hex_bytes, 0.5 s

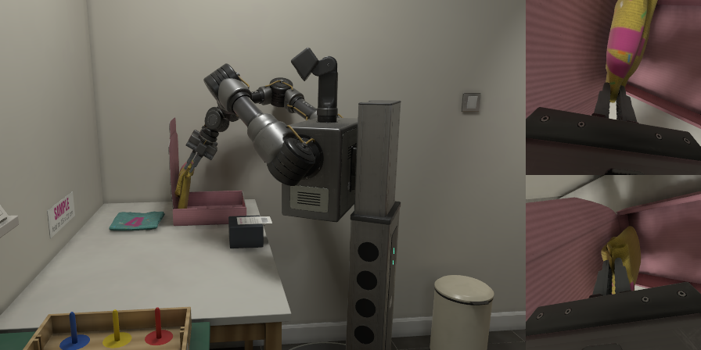R -295 323 1786, -52 84 -12, 84 53 8, 7. L -282 323 1648, -54 84 1, 84 53 8, 11. Base. Camera 534, 0 21 98, 100 0 0

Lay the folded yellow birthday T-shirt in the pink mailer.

80E81E8A78798067EDF5D7ED8158A487580D804EED800800800
